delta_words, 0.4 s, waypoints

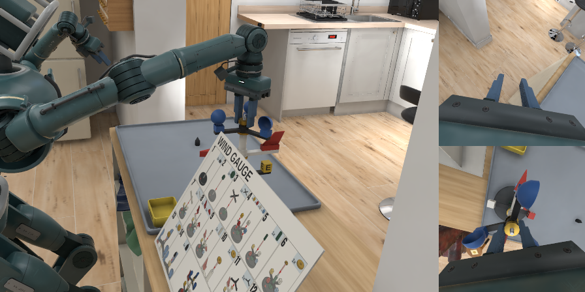R 81 395 1037, -1 100 0, -75 -1 66, 29. L -424 402 1625, 40 74 54, 80 0 -60, 35. Base. Camera 1450, 2 41 91, 100 -4 0

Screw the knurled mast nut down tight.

R up 1 near 1 tipaway 0 open 15 L right 0 B500500500
